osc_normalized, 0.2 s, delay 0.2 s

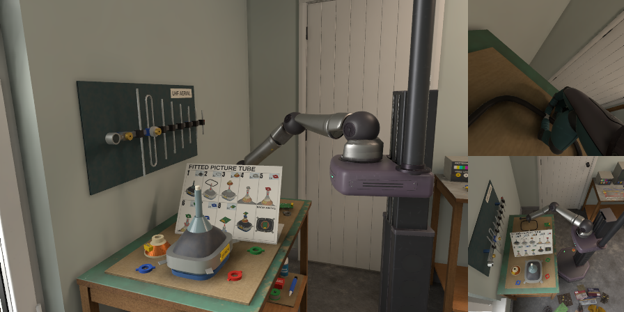R 548 -478 4, 0 -1 -100, -8 -100 1, 0, tips 18 34 105, 19 55 106, 6 44 71, -10 40 63, -21 39 57. Base. Camera 244 1130 552, 22 -96 -18, -98 -22 -3

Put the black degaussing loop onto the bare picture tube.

[0.000, 0.033, 0.150, 0.000, 0.000, 0.000, 1.00, 0.000, 0.000, 0.000, 0.004, -0.004, -0.008, 0.000, 0.000, -0.011, 0.000, 0.000, -0.014, -0.001, 0.001, -0.008, 0.000, 0.000, 0.000]
